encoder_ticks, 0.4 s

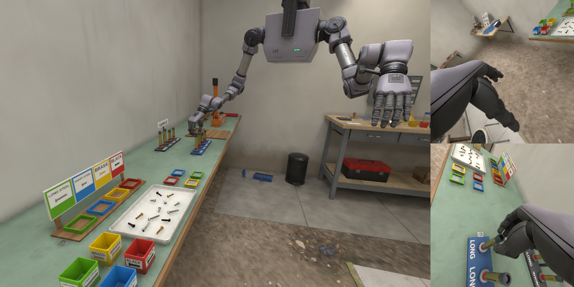R joints -18 23 96 8 -43 24, 373 -429 122, -1 0 -100, 97 -24 -1, 24, tips 15 27 125, 22 67 125, 5 67 126, -11 40 66, -27 37 59. L joints 25 25 91 25 -79 1, 592 425 353, 0 0 -100, -100 0 0, 96, tips 15 12 123, 26 -105 124, 5 -106 125, -16 -106 122, -40 -102 103. Torso joints 717. Base. Camera 1376 327 464, -81 -50 -31, -53 85 2
1840,2309,3138,2134,1561,2321,24,15,27,125,22,67,125,5,67,126,-11,40,66,-27,37,59,2328,2331,3087,2330,1151,2055,96,15,12,123,26,-105,124,5,-106,125,-16,-106,122,-40,-102,103,717,0,0,2048

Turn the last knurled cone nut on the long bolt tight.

1887,2465,3093,2740,1509,1566,25,15,27,125,22,67,125,5,67,125,-11,40,65,-27,38,59,2328,2331,3087,2330,1152,2055,96,15,12,123,26,-105,124,5,-106,125,-16,-106,122,-40,-102,103,717,0,0,2048
